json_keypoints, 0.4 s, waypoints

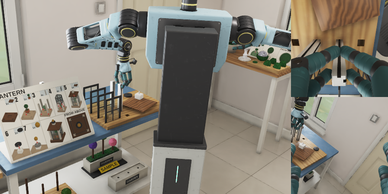R 491 -314 446, 30 95 -12, 88 -22 43, 112, tips 19 -66 131, 19 66 131, -19 66 131, -19 -66 131. L 397 278 177, 2 -2 -100, -72 -70 0, 0, tips 19 7 130, 19 -6 130, -19 -17 131, -19 16 131. Base. Camera -1341 139 879, 91 1 -41, 3 -100 5
{"right": {"points": [454.6, -427.1, 461.2, 432.9, -299.0, 418.1, 548.2, -328.2, 474.5], "thumb": [18.6, -65.8, 131.2], "index": [18.6, 65.7, 131.2], "middle": [-18.6, 65.7, 131.2], "ring": [-18.6, -65.7, 131.2]}, "left": {"points": [394.8, 280.4, 296.5, 390.1, 270.9, 176.5, 404.4, 284.8, 176.5], "thumb": [18.6, 7.1, 130.4], "index": [18.6, -6.1, 130.3], "middle": [-18.6, -16.6, 130.9], "ring": [-18.6, 16.0, 130.7]}, "base": [0.0, 0.0, 0.000]}

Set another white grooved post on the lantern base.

{"right": {"points": [454.2, -427.1, 461.3, 432.5, -298.9, 418.2, 547.9, -328.1, 474.7]}, "left": {"points": [390.0, 291.1, 426.9, 389.3, 280.4, 307.0, 398.8, 298.1, 307.1], "thumb": [18.6, 5.5, 129.7], "index": [18.6, -3.1, 128.8], "middle": [-18.6, -12.2, 129.3], "ring": [-18.6, 11.3, 129.0]}, "base": [0.0, -0.1, 0.000]}
